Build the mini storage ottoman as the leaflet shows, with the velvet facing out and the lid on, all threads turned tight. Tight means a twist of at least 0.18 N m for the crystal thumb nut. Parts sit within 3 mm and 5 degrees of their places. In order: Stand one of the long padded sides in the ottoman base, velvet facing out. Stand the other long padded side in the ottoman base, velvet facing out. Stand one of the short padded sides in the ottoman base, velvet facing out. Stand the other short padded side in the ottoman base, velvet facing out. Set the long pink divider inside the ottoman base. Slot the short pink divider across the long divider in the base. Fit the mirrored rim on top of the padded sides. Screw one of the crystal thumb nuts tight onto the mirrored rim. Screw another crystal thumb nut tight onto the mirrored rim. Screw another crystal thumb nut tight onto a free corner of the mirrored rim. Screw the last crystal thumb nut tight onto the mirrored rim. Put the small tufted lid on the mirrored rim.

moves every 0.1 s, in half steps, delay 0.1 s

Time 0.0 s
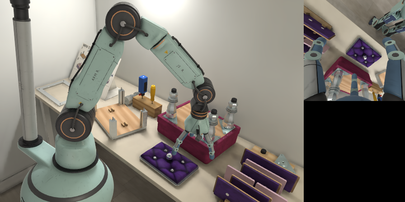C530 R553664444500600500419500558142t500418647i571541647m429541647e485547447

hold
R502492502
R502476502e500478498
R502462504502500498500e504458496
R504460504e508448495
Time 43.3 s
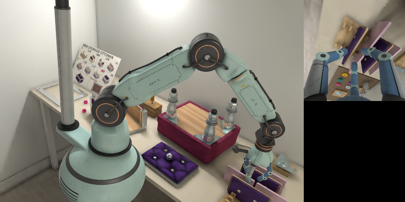C530 R613687430500600500570500572041t500472646i525514647m475514646e549567443

R502548498500500498500
R502550498
R500542498
R496530498
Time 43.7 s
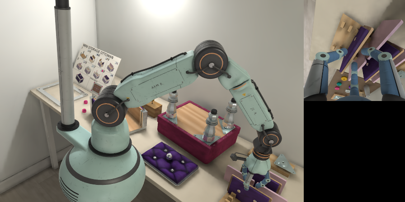C530 R614698430500600500570500572041t500472646i525514647m475514646e553572442

R496514498
hold
R500500500
hold
Rt500510500i493496500m507496500
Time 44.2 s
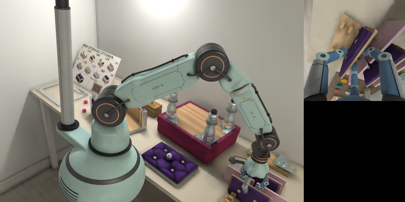C530 R613699429501600500570499572041t500472646i525514647m475514646e554573442

Rt500515501
Rt500514500
hold
Rt500510498m502498500
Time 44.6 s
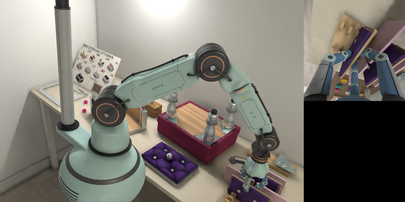C530 R613699430501600500570499572025t500484648i519512647m481512647e554573442

Rt500512497i497496499m503496499
Rt500515495i496495498m504494498
Rt500515493i496492497m504491497
Rt500515491i495489496m505488496
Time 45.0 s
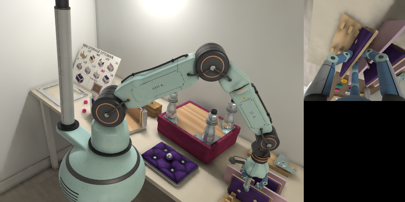C530 R613699429501600500570500572023t500488648i519514647m481514647e554573442

Rt500515490i495486495m505485495
hold
hold
hold
R500476500
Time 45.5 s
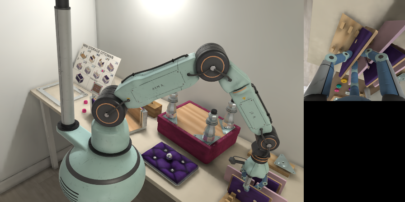C530 R613700430501600500570500572022t500486647i518512647m481511647e554573442

R500448500
R500416500
R500398500
R498390500
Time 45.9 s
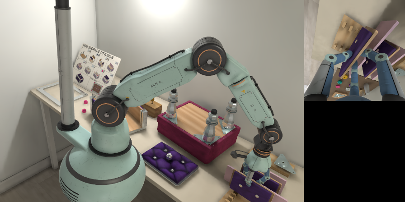C530 R613686430501600500570499572022t500486647i518512646m481511647e547564442

R496394502
R487410511500504502500
R472434522500508502500
R455462538500512500500
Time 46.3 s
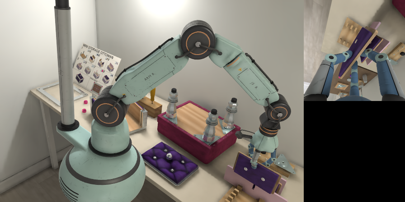C530 R611665431501600500571499570022t500486647i518512646m481511647e537553445

R438486549500518500500
R422496562500522500500
R414500571500524502500
R409500576500526502500
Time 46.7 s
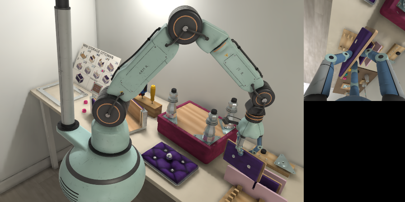C530 R596661443501600500580499559022t500486647i518512646m481511647e525544451

R409500576502526500500
R409500576502526500500
R409500578502526502500
R411500579502526502500
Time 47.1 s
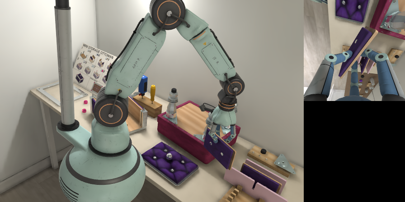C530 R576661460501600500591499542022t500486647i518512646m481511647e511537457

R411500581500526502500
R413500581500526502500
R413500583502526500500
R415500581502526500500
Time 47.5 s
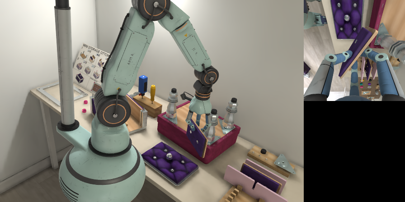C530 R557662478501600499597499523022t500486647i518512646m481511647e499534461

R415500581502526502500
R415500583502526502500
R417500583502526502500
R414498585502526502500
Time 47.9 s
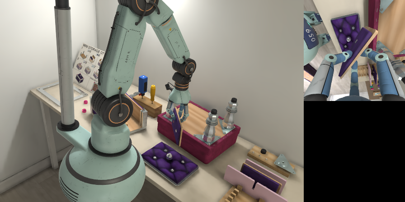C530 R538662496501600499600499503022t500486647i518512646m481511647e491532464

R416498587502526500500
R418500587502526500500
R418500587504526502500
R418500589504526502500
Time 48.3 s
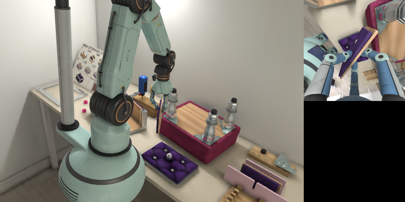C530 R519662515502600499599498483022t500486647i518512646m481511647e488533469

R420500589502526502500
R418500591502526502500
R420500591502526502500
R420500591502526502500
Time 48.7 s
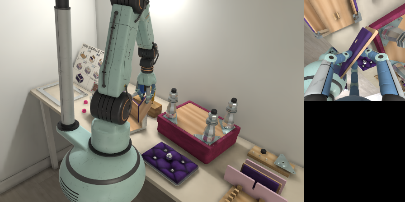C530 R501662534501600499593499464022t500486647i518512646m481511647e485535479

R422500592502526502500
R422500594502526502500
R424500594502526502500
R421500596502526500500
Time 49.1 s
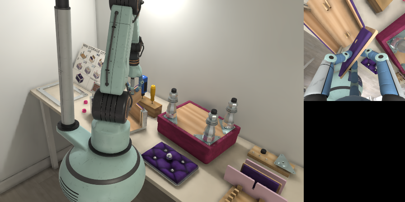C530 R484662554501600499584499446022t500486647i518512646m481511647e480540492

R421500596502526500500
R424500594502526502500
R426500594502526502500
R426500594502526500500
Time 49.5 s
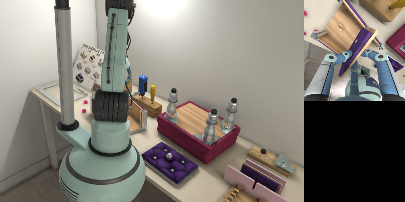C530 R467662575500600499572499430022t500486647i518512646m481511647e473549506

R428500592500526500500
R439502579500522500500
R450508564502518502500
R468518541502512502500
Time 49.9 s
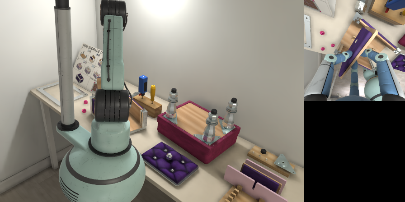C530 R452662593501600498558498419022t500486647i518512646m481511647e465562518

R484526523502506500500
R493518509
hold
hold
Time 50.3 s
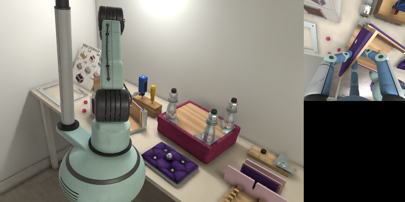C530 R449666598500600499554499416022t500486647i518512646m481511647e464565521

hold
R500502500
R500506500
R500508500500498502500
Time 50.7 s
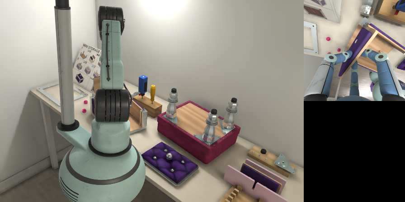C530 R449667598500600499554499416022t500486647i518512646m481511647e464566522

R500510500
R500510500
R500510500500498502500
R500510500
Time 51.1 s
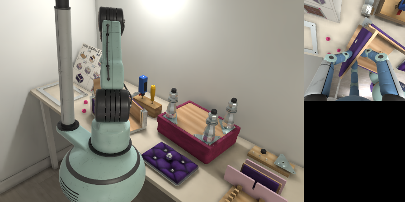C530 R449669598499600499555500417022t500486647i518512646m481511647e464566522

R500512500
R500510500
R500510500
R500510500
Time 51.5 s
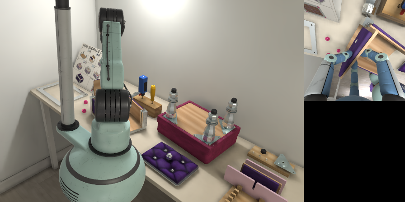C530 R449671598499600499556500417022t500486647i518512646m481511647e464567523

R500510500
R500510500
R500512500
R500512500
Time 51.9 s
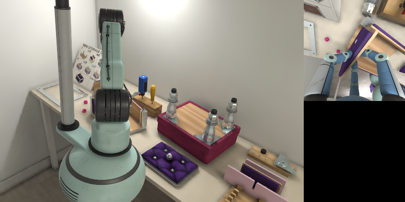C530 R449674598499600499556500417022t500486647i518512646m481511647e464569524

R500510500
R500506500
hold
hold
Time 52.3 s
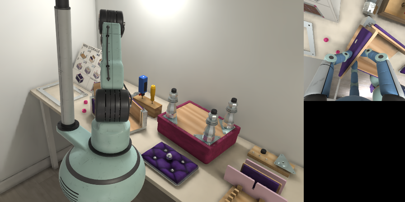C530 R449676598499600499556500417022t500486647i518512646m481511647e464569524

R500520500
R500544500
R500560500
R500564500
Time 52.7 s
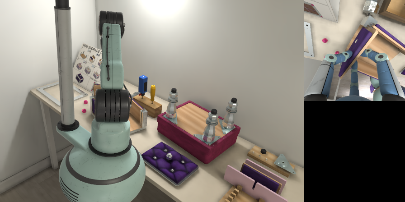C530 R449682598499600499556500417022t500486647i518512646m481511647e463573527

R500560500
R500554500
R500540500
R500524500
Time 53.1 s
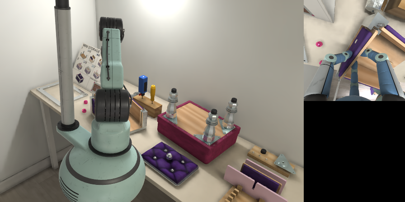C530 R449695598499600499556500417022t500486647i518512646m481511647e462580531

R500510500
hold
hold
Rt500502500i500499500m501500500
R500498500t500501500m501500500
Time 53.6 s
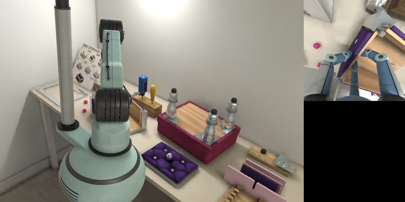C530 R449697598499600499556500417023t500486647i518512647m481511647e462581531

Rt500499500i501500500m499500500
R500494500t500498499i503501500m497501500
R500476500t500496499i505502500m495502500
R502454496t500486499i510504500m490504500
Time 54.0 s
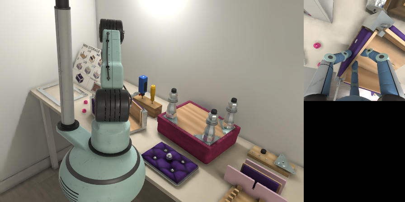C530 R449695598499600499556500417029t500482647i521514647m479513647e463579530

R513440485500504500500t500488499m493503499
R527438470500506500500t500493500i502500500m498500500
R542450451500510500500t500499500i497498500m502499500
R554466436500514500500
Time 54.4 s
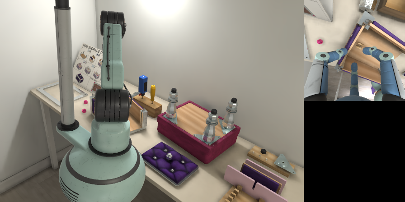C530 R454682592499600500552501414044t500471647i526515647m474515647e466567523

R567476423498516500500m502499500
R578476414498518500500
R582476409498520498500
R582476409498520498500
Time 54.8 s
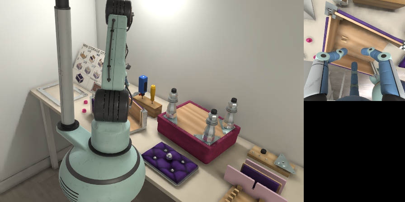C530 R471677573499600500539501408040t500472647i524514647m476514647e475553511

R584478409498520500500
R586476409498520500500
R584476413498518498500
R584476413498518498500
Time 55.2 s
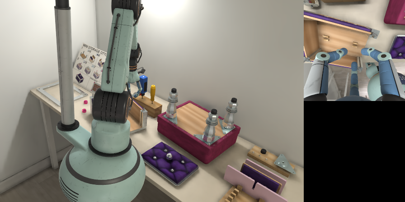C530 R489672553499600501525501403040t500472647i524514647m476514647e484543496

R586476413498520500500
R588476413498520500500
R590478413498520498500
R587478417498520498500
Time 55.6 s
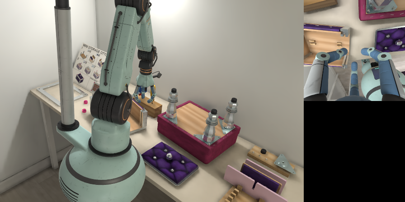C530 R508666534499600501510501400040t500472647i524514647m476514647e489536481

R589480417498520498500
R592480416498520498500
R592480416498520498500
R594482416496520500500
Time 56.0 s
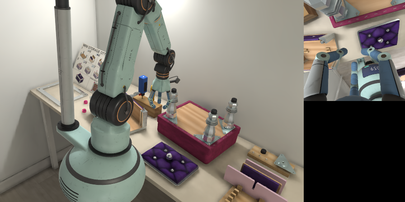C530 R527662515499600501494501400040t500472647i524514647m476514647e492533470

R595482418496520500500
R595482420498520498500
R597482418498520498500
R595482418498520498500
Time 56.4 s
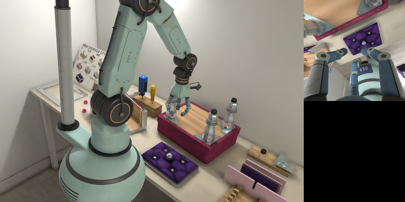C530 R548658497499600501479501402040t500472647i524514647m476514647e496533464

R599482418498520498500
R599486422498520498500
R601500424496520498500
R601514424496520498500
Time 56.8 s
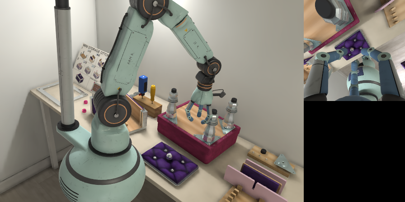C530 R568656479499600501464500407040t500472647i524514647m476514647e505535461

R603530429498518500500
R600544436500518500500
R604552439498520498500
R607550441498518498500
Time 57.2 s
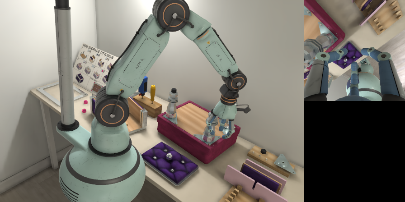C530 R590664464499600501451500413040t500472647i524514647m476514647e524544458

R609550445498518498500
R609550449498518498500
R610552453500518498500
R610550457500518498500
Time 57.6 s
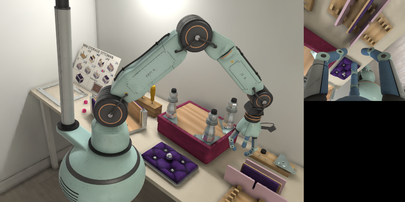C530 R613675452499600501439500421040t500472647i524514647m476514647e544560454

R600546462498516496500
R585540469498514496500
R560534479500510498500
R537530489
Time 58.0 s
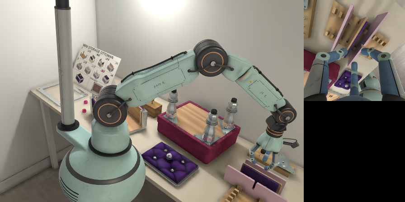C530 R631683445499600500431500428040t500472647i524514647m476514647e556576450

R520518496500502498500
R508506499
hold
hold
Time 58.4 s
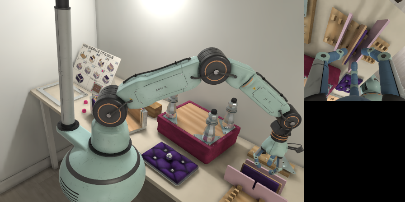C530 R633686444500600501430500428040t500472647i524514647m476514647e558580449

R498518500
R496538498498500500500
R496552498
R498556500
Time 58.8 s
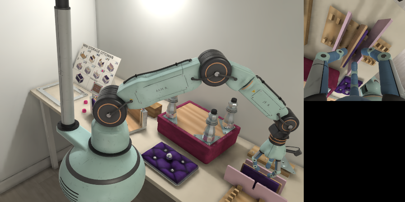C530 R632693444500600500430500428040t500472647i524514647m476514647e559583449

R502548502
R504534504
R502516504500500498500
R500504502
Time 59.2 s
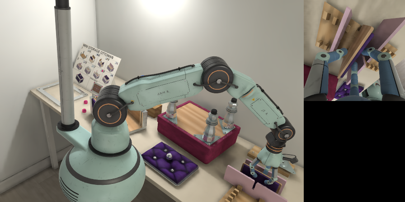C530 R633700445500600500430500428040t500472647i524514647m476514647e561587450

R500500500
hold
Rt500510500i494496500m506496500
Rt500516500
Rt500515500i495497500
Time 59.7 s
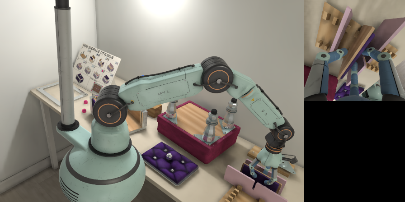C530 R633700445501600500430500428033t500477647i522512647m478513647e561587450

hold
Rt500509498i497498499m503498499
Rt500511496i496496498m504496498
Rt500513494i495494497m506494497
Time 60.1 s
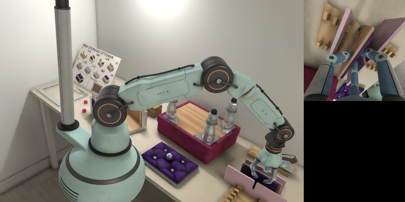C530 R633700445501600500430500428024t500486648i519513647m481513647e561587450

Rt500514492i495491496m506491496
Rt500515491i495489495m507488495
Rt500515490i495486495m507486495
hold
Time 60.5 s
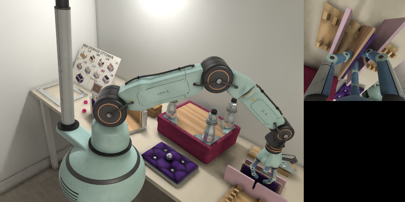C530 R633700445501600500430500428022t500487647i518513646m482513647e561587450

hold
hold
R500474500
R500446500
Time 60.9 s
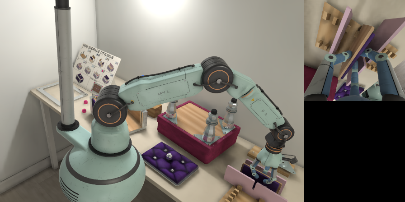C530 R633700445500600500430500428022t500486647i519511646m483512646e561586450

R500416500
R500396500
R500386500
R496392500
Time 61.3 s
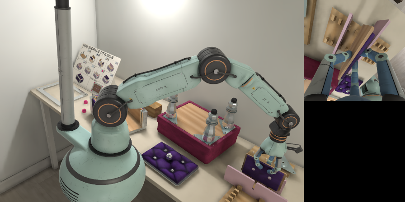C530 R633680445501600500430501428021t500486647i519511646m483512646e555575450

R486404503500496502500
R471424510500494502500
R450446518500490500500
R431460526500484500500
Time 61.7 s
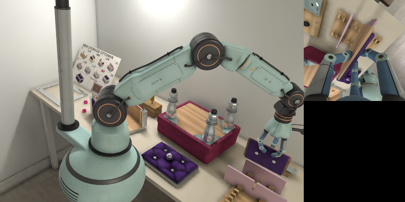C530 R628661446501600500433500426021t500486647i519511646m483512646e546562451

R415464535500480502500
R400462542500476502500
R394462545500474502500
R395462549500474502500
